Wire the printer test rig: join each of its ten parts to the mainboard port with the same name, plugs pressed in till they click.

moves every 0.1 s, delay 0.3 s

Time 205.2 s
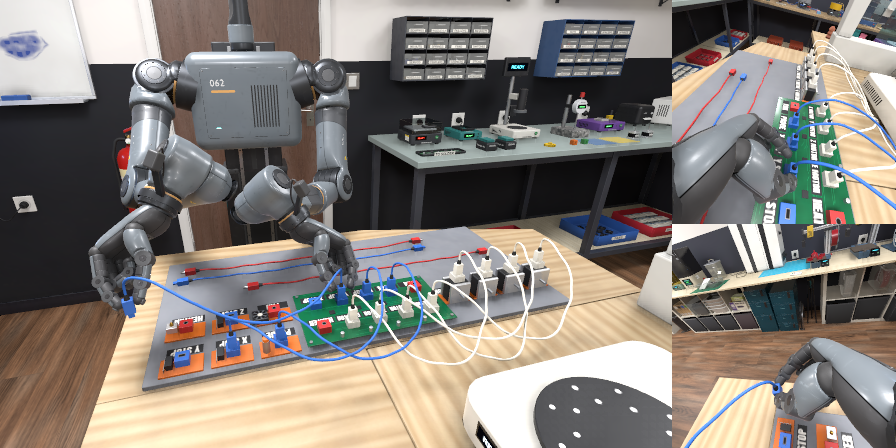C524 R426580361530569434405527485000t514535623i525558625m506545563r486543556e386575463 L501600403522572434425469441011t516473623i525435625m506457572r487460564e496585499

R514522509500507500500 L517490519507516496500
R511520507501505500500 L521493515507517496500
R508517506501503500500 L524496513508517496500e516503521
R505513504 L526497512508516496500e512502521
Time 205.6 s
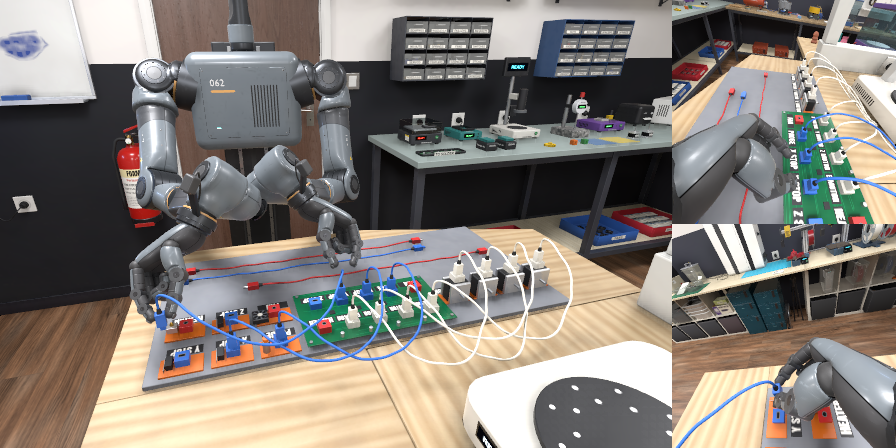C524 R434590366521569431404527498000t514535623i525558625m506545563r486543556e394576466 L503593413514575436415475453011t516473623i525435625m506456575r487460566e501587506

R503510503 L526497511508515495500
R503507502 L524498509508514495500
R502504501 L515499505505509497500
L505500502
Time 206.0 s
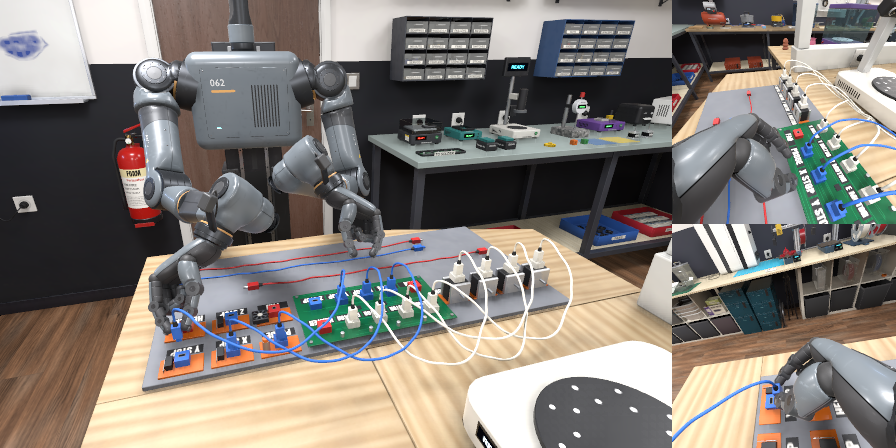C524 R437597368518570431404527502000t514535623i525558625m506545563r486543556e397577467 L514591419503582443405485474010t516473623i525435625m506456575r487460567e510589515

hold
hold
hold
R500500500
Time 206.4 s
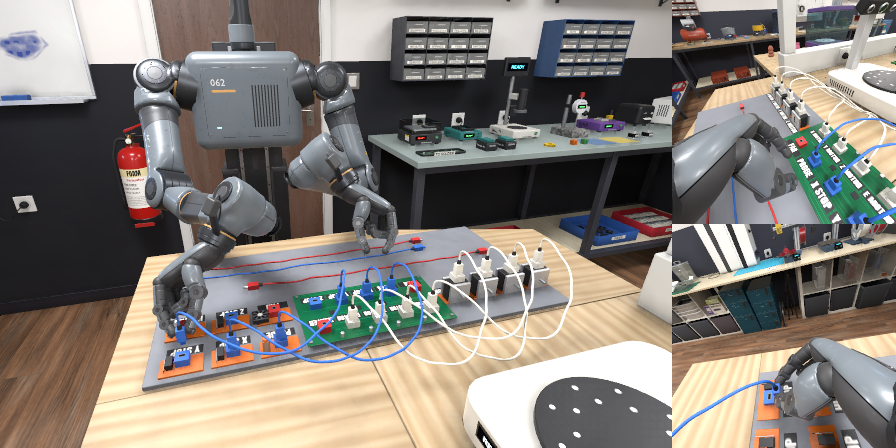C524 R438598369518570431404527502000t514535623i525558625m506545563r486543556e398577468 L519591421500585448402490484010t516473623i525435625m506456575r487460567e516588519

hold
hold
R502501494499502500500
R504501489499505500500
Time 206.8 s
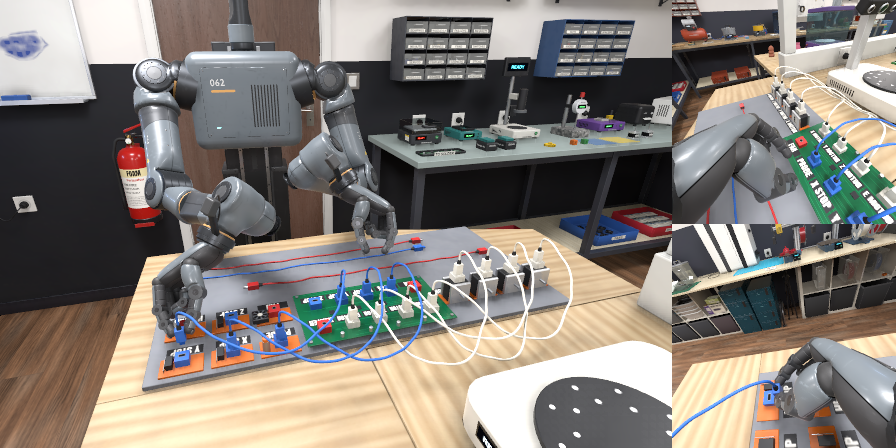C524 R437598369518570431404527502000t514535623i525558625m506545563r486543556e398577468 L519591421500585448402490484010t516473623i525435625m506456575r487460567e516588519

R505500489499505500500
R504501491499503500500
R502502495499502500500
R500503499500501500500t503509497i499489496
